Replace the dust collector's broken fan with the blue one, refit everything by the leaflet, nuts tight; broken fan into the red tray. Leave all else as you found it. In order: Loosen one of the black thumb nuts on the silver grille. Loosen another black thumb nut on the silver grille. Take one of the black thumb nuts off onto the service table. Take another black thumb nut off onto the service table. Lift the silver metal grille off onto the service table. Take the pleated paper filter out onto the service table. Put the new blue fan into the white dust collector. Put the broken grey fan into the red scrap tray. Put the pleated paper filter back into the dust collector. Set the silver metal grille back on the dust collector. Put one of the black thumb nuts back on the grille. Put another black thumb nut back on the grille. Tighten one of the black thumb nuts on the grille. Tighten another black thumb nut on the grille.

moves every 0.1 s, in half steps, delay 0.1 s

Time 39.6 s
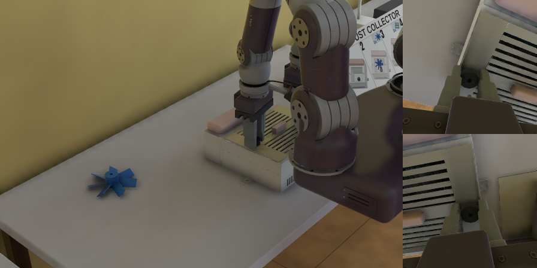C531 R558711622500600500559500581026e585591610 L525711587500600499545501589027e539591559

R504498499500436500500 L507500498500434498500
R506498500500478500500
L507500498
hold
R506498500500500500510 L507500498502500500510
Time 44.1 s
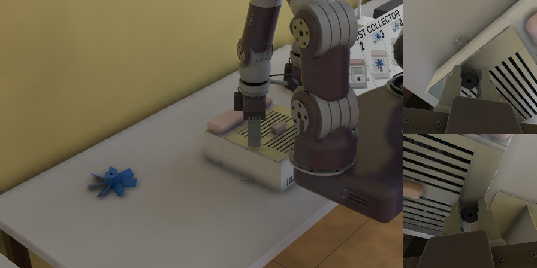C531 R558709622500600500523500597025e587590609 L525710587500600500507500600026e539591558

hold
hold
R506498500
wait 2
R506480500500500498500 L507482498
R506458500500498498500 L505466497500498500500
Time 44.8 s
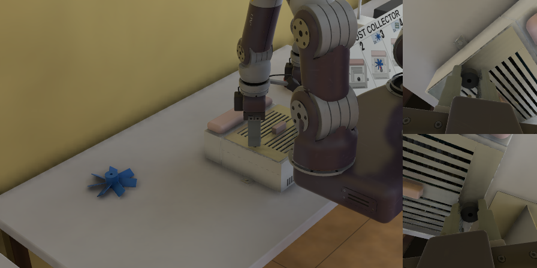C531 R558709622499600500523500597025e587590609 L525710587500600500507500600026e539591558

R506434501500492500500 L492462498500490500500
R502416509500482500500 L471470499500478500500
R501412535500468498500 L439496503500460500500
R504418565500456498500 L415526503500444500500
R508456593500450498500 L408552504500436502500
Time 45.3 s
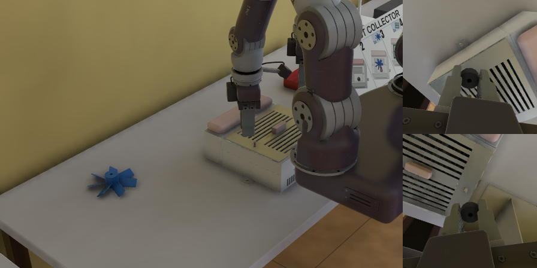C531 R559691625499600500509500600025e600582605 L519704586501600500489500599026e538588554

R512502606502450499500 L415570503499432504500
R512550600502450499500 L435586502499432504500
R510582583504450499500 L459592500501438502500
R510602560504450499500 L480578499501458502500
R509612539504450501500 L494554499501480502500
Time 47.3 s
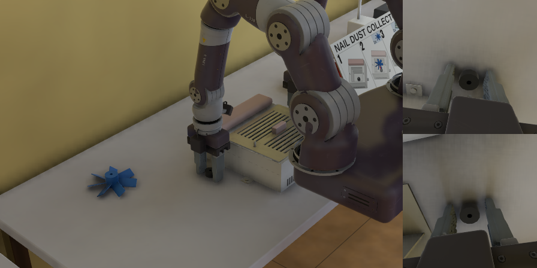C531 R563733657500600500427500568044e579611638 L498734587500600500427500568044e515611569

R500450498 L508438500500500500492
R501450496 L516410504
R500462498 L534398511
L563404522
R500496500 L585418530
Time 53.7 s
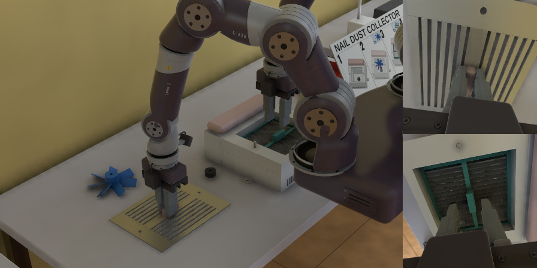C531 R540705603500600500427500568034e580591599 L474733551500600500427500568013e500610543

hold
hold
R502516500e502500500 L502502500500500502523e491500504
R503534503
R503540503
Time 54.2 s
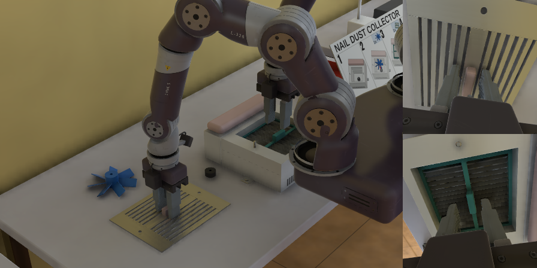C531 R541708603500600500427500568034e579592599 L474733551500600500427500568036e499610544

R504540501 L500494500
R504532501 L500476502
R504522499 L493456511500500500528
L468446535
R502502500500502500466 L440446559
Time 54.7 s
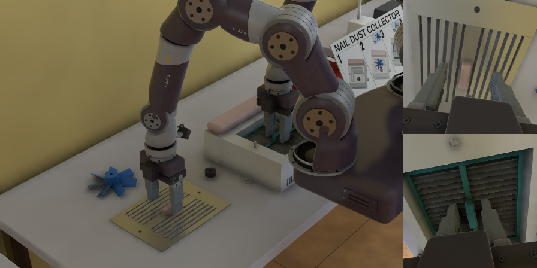C531 R541717603500600500427500568034e573598600 L470725555500600500427500568064e502606545

L423454575
L415462582
L414472586
R502496499 L417480582
R502480499 L434498566
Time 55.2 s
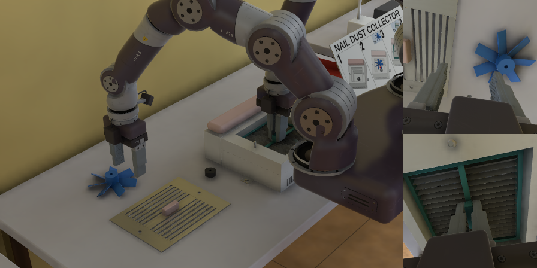C531 R541717604500600500427500569011e573598600 L447716576501600499427501568064e495614554

R502460500 L453512546
R502436500 L477510525
R497422503
R472430520
R442446543500498500500
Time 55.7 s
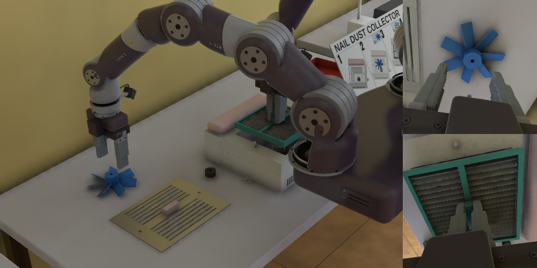C531 R539703605500600500427500569011e581591599 L441718583500600499427501568064e492620558

R421464569
R416478586
R425488601
R439494610
R456502617
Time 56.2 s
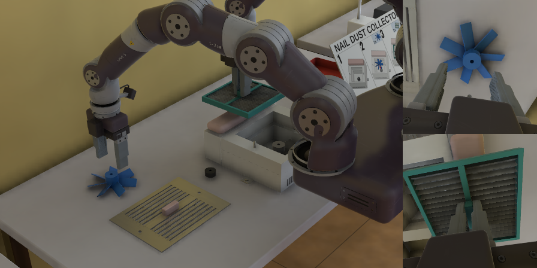C531 R519695627501600499427501568011e573596608 L441718583500600500427500568064e492620558

R470508620
R485516624
R499526619
R507542595
R511562563 L502498499
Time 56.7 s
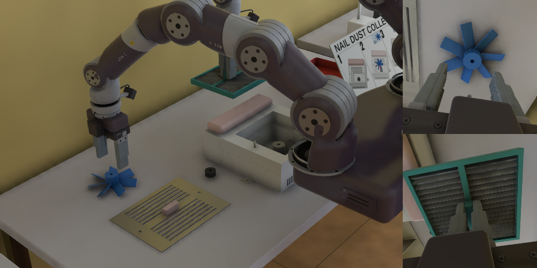C531 R514700658501600499427501568011e565608626 L441718583500600500427500568064e492620558

R509588531
R506606508
R504596499
R502574499
R502548499
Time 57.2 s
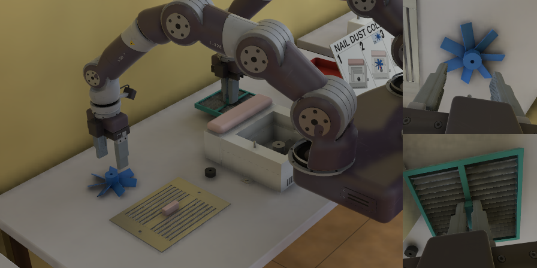C531 R515724664501600499427501568011e560622634 L441718583500600500427500568064e492620558

R504528499
R504512499
hold
L502498500
hold
hold
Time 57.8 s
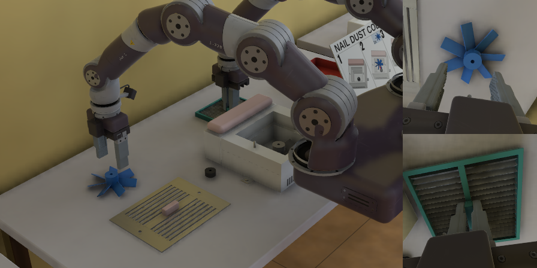C531 R515729664500600500427500568011e558627635 L441718583500600500427500568064e492620558

hold
hold
L502496500
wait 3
R502504499500500500523
hold
hold
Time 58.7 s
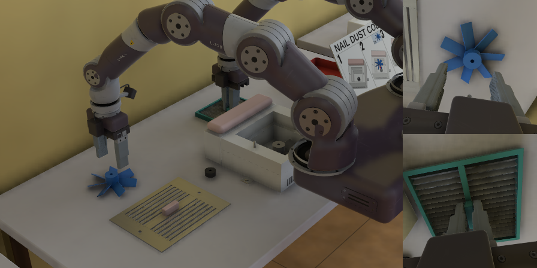C531 R515729664500600500427500568029e558627635 L441718583500600500427500568064e492620558

R502498500
R502486499
R502466499
R506440493500500500514
R512416478
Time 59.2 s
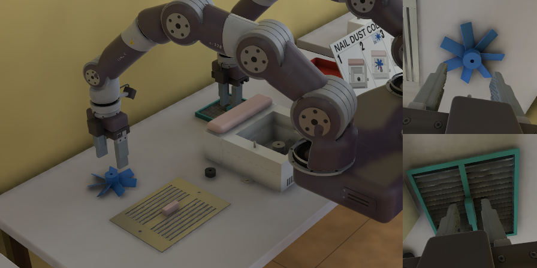C531 R515723664500600500427500568048e560622633 L441718583500600500427500568064e492620558

R521410456
R534418430
R545434412
R550450401
R551466395
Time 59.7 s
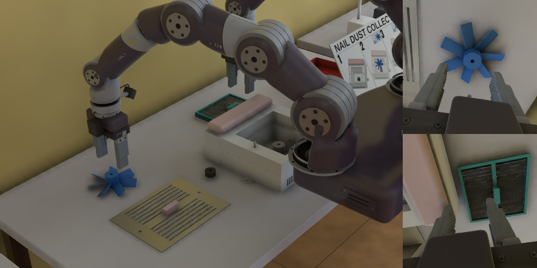C531 R523704647500600501427499568048e568605623 L441718583500600500427500568064e492620558

R554478392
R555490390
R554502392
R553520396
R549540405
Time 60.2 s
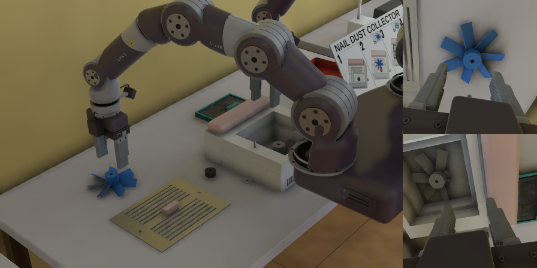C531 R538703615500600501427499568048e581592604 L441718583500600500427500568064e492620558

R539552429
R521558464
R509546488
hold
L504498501
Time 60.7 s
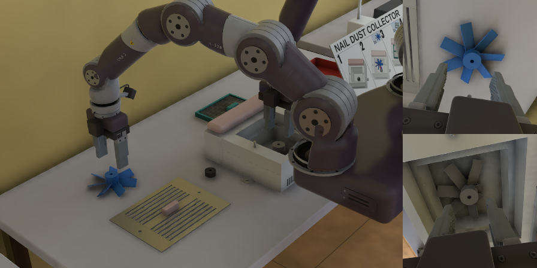C531 R542714606501600500427500568048e576596601 L441718583500600500427500568064e492620558

hold
R502500499
R502510499500502500500 L500506500500502500484
R500524498 L495524497
R501534496 L493536496
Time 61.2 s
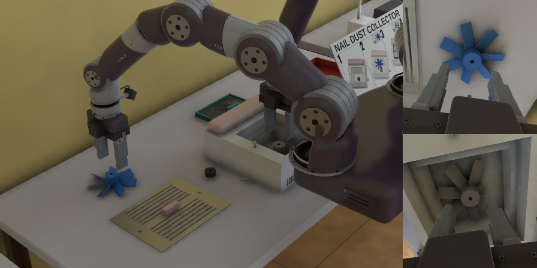C531 R542716605500600500427500569048e575597601 L441720583500600500427500569048e492621558

R501538496 L497540497
R502532499 L500534500502500500500
R504524501 L502526500
R504514501 L502516500
hold
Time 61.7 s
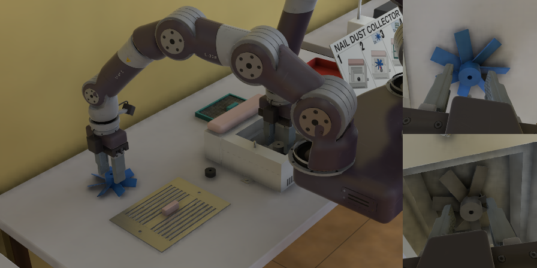C531 R542725605501600500427500569048e568604601 L439730582501600500427500569048e488629559

R502500500500500502460 L502498499500500502460
R502498500500500502460 L502496499500500500460
R502498499500500500460 L504496501500500500466
R504498499500500500490
R504490499500500500490 L504482501
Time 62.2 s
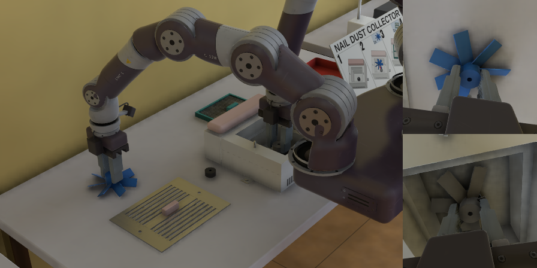C531 R542725605500600500427500569031e568604601 L440730582500600500427500569029e488629559

R502474499500500500490 L508456500
R502458499 L528434505
R504444499 L559418513
R502424499 L586418518
R502400500 L606430521
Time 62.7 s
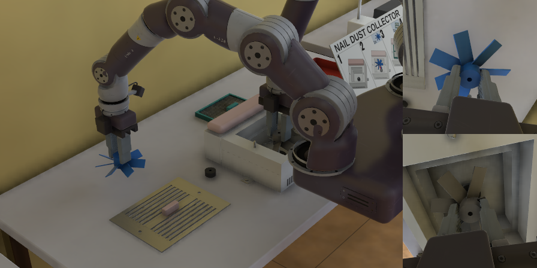C531 R542715605500600500427500569031e574598600 L448715584499600500427499569029e495617558

R505396512 L616446523
R515406531 L620456524
R525430558 L622464525
R537458590 L624468525
R545482608 L626474526
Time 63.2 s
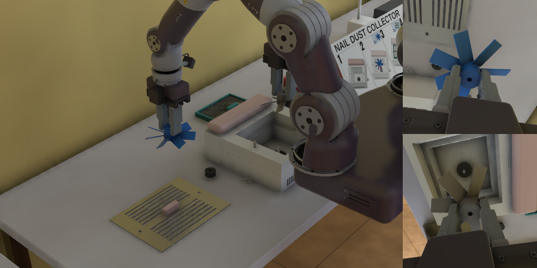C531 R546691614499600499427500569031e592585601 L479702591499600500427499569029e516598558

R548496611 L626480524
R548506613 L628484524
R548512611 L628490524
R548518611 L628496524501500496500
R548522611504500499500 L628502524
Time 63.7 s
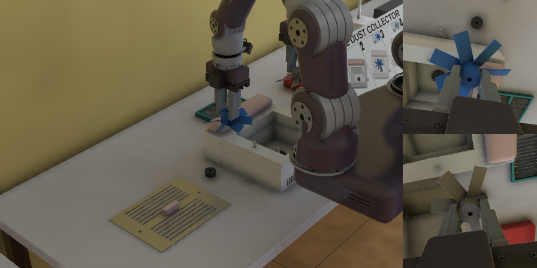C531 R560693647500600498427501569031e596587615 L517698599499600500427499569029e539588557

R549526609 L620514524
R549530609 L610530522
R547532609504500499500 L585540515
R545534608 L546540507
R546536604 L516530500
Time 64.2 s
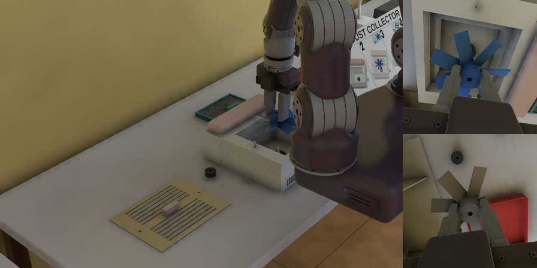C531 R572700674500600498427501568031e596593631 L540705604499600500427500569029e548590563

R546540604 L504514499
R544544602
R543546598 L501498496
R537548584
R528546561
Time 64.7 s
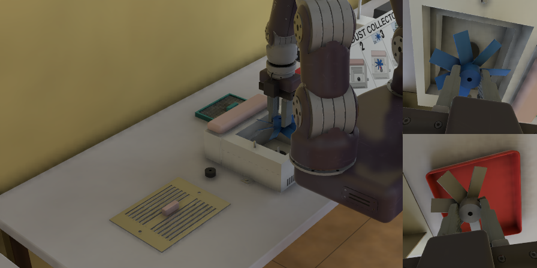C531 R584712701500600498427501568031e599607651 L541708604500600500427500569029e548592565

R516532533
R507514512
hold
hold
hold
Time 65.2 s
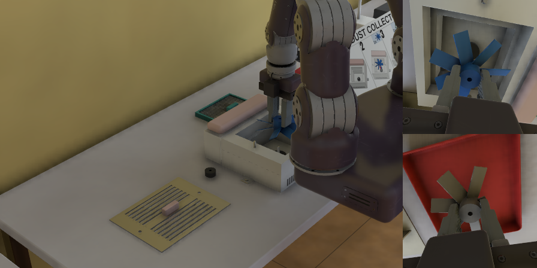C531 R587718708500600500427500569031e601615658 L541708604500600500427500569029e548592565

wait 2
R499498496 L499500496
hold
L499498498
R499496498
hold
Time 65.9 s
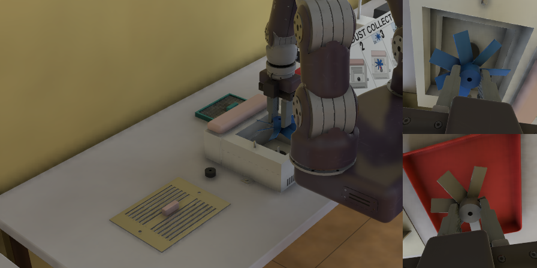C531 R587718708500600500427500569031e600615658 L541708604500600500427500569029e548592565

R500500498
R500516500 L500504498
R502532500 L500514498
R502536500 L500530500
R500532500 L500542498
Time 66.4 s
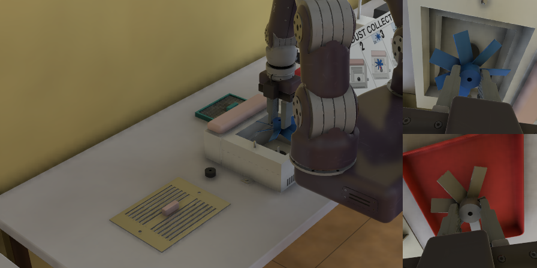C531 R587722708500600499427500569031e600618659 L541710604500600500427500569029e548593567

R499524498 L500544498
R499516496 L500540498
R500506498 L501528496
L501520496
L500518500
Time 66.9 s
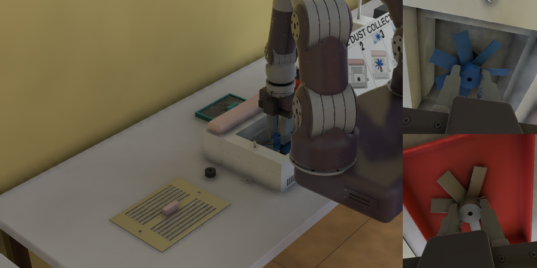C531 R587728708500600500427500569031e599622661 L541721604500600500427500569029e546600574

L500516498
L500508498
hold
hold
hold
R500506498502500500517 L500504498
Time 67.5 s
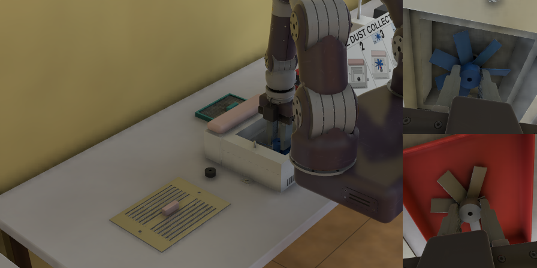C531 R587728708500600499427500569031e599622661 L541724604500600500427500569029e546602576

L500512498
L500512498
R500496498 L500508498
R500478498
R497456497500500500486
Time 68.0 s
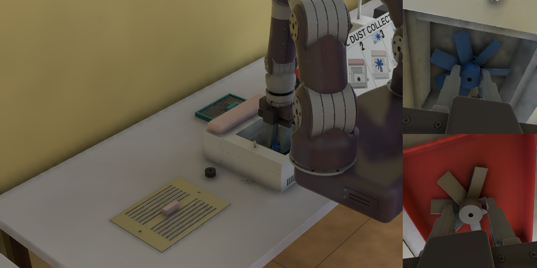C531 R587728708500600500427500569048e599622661 L541726604500600500427500569029e546604578

R486444488
R470444478
R441454462
R417466446
R406476439
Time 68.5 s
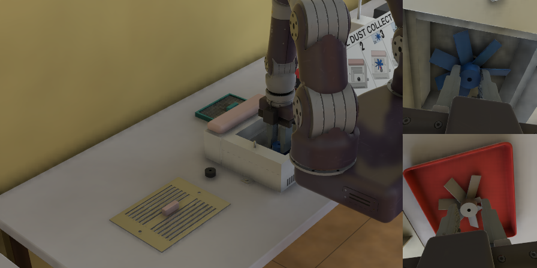C531 R579716704500600501427500569034e596613655 L541726604500600500427500569029e546604578

R401482436
R401488434
R401492436
R399494435
R399498435
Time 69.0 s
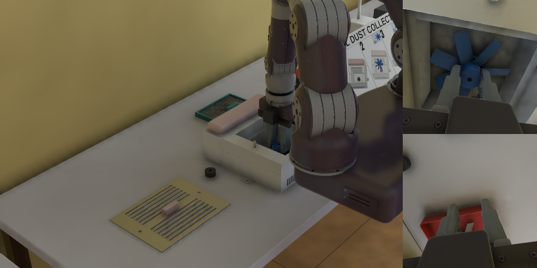C531 R550711686501600501427500569034e580610643 L541726604500600500427500569029e546604578

R401502436
R401504436
R403510436
R410516440
R429524453
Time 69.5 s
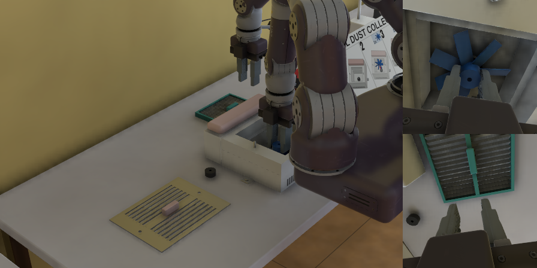C531 R526713671501600501427500569034e568614636 L541726604500600500427500569029e546604578

R453528467
R476520482
R493506494
hold
hold
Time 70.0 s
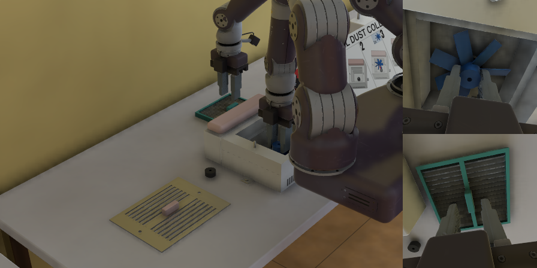C531 R514718664501600501427500569034e561620633 L541726604500600500427500569029e546604578

hold
R500514498498500501500 L500504498500498500519
R503530497
R503538497
R503536497 L500496500
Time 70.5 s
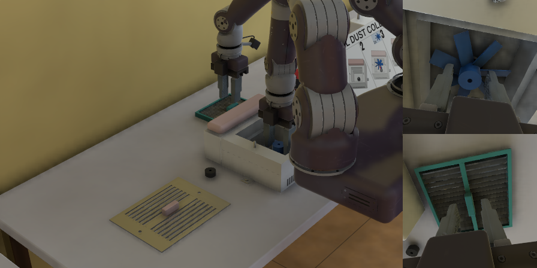C531 R514722664500600499427500569034e560624634 L541727604500600500427500568048e546605578

R503528497 L502476499
R500520498 L502454499
L500430498
R500502498500498500466 L497416495500500500488
L485426484
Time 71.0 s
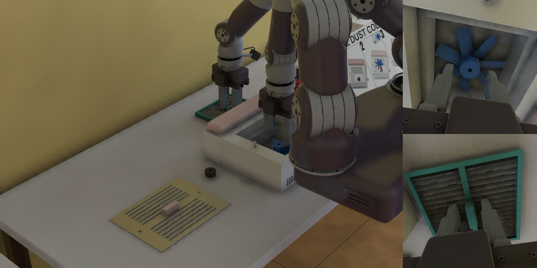C531 R514729664500600499427500569034e559627634 L541718604500600500427500568048e547598572

L468448471
L439470454
R500494498 L417488436
R500470498 L409500427
R500442498 L408506425
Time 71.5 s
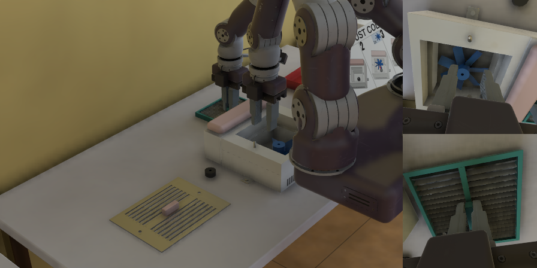C531 R514728664500600499427500568011e558627634 L529705594501600501427500568036e542589558

R502410499 L410510424
R501390496 L410514424
R498394485 L408518423
R495416464 L408520425
R494440426 L408522425
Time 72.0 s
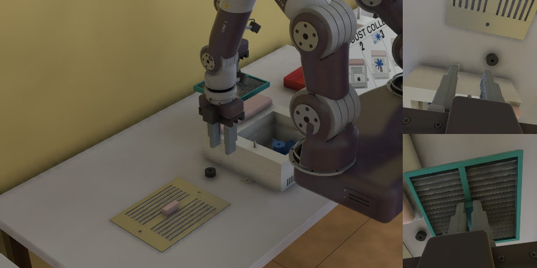C531 R514705662499600500427500568011e564613630 L504709574502600501427500568036e528591550

R498460392 L409526426
R511474375 L411532426
R526484372 L418536432
R543492379 L437538447
R558498385 L459534465
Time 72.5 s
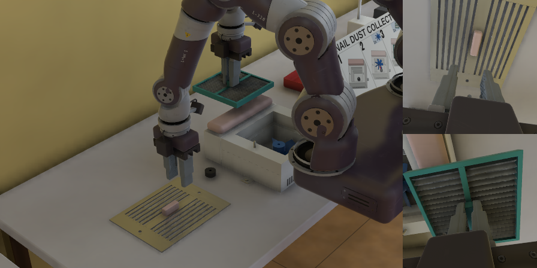C531 R515695635499600501427499568011e569600614 L480717555502600501427500568036e511598543

R574506393 L482520483
R586514404
R588526421499502498500
R578538443
R549542469 L500500500
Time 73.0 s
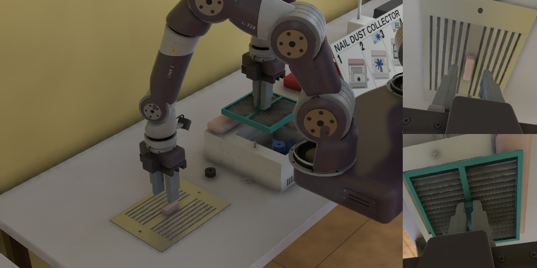C531 R534699608499600501427499568011e581591600 L474722551501600501427500568036e505603541

R519540488
R507522498
R504506499
hold
hold
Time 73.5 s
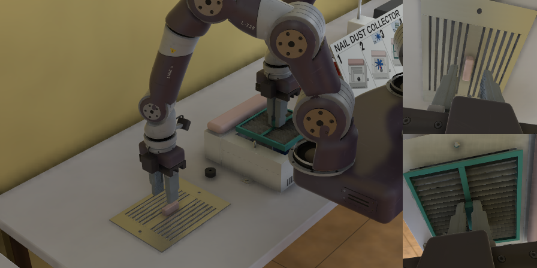C531 R540707604500600500427500569011e580593599 L474722551501600500427500568036e505603541

hold
hold
L504498501
R503498503
L504498501
hold
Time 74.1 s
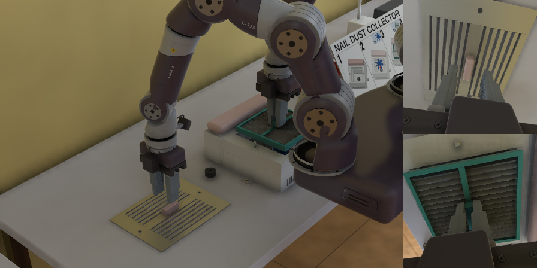C531 R541707604500600500427500568011e580593599 L474722551501600500427500568036e505603541

hold
R504500499
R504502499
R504508499
R504512499
R502514499e485506500
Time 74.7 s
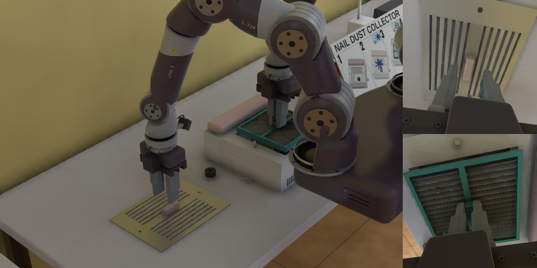C531 R541708604500600500427500568011e580594599 L474722551501600500427500568036e505603541

R502514500e485506502
R502512500e489504503 L502498500
hold
hold
hold
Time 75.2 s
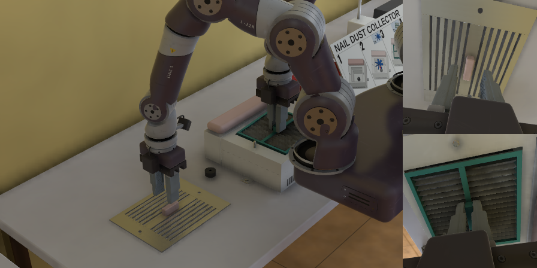C531 R541710604501600501427500569011e577595599 L474722551501600501427500568036e505602542

R504496501e516504502 Le509504498
R504488499
R502488499
R500494498
R500502498
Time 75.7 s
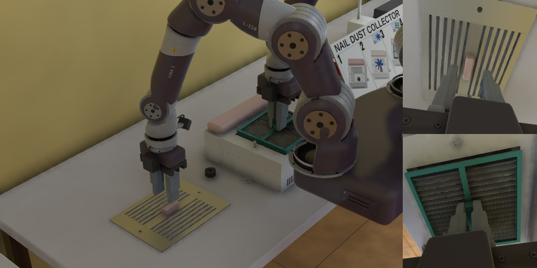C531 R541709604500600500427500569011e580594599 L474722551500600500427500568036e506603541

R500506498
R502508499
R504506501
R504504501
hold
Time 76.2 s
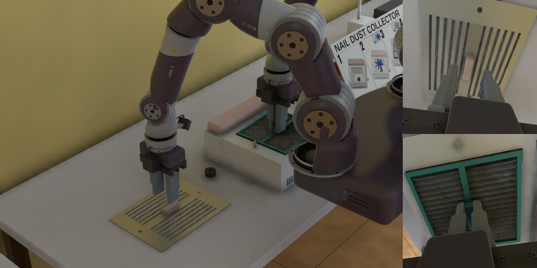C531 R541711603500600500427500568011e578595599 L474722551501600500427500568036e506603541

hold
hold
R502508500
R502518500
R504520499
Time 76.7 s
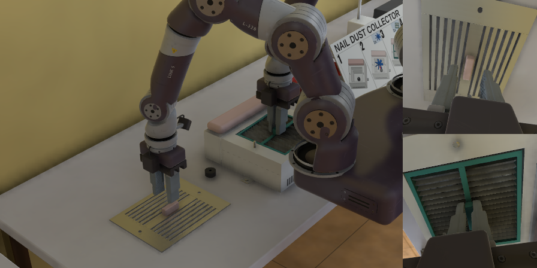C531 R541713603500600500427500568011e577596599 L474722551501600501427500568036e506603541

R504518499
R504518499
R504514499
R504508501
hold
